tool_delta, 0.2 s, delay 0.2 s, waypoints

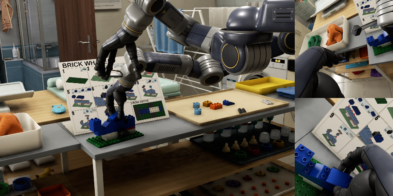R -126 394 1300, 0 100 0, -61 0 80, 26, tips 15 25 124, 23 67 125, 6 67 126, -10 43 56, -22 42 51. L -79 196 1045, 0 100 0, 81 0 -58, 96, tips 15 12 123, 21 -106 124, 4 -106 125, -13 -107 122, -28 -104 102. Base. Camera 487, -1 25 97, 100 3 0

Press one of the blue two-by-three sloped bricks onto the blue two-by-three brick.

R500500503500500501485t503523493i499490497m500489496r499499500l501499501 L500500500500500500500 B500501500
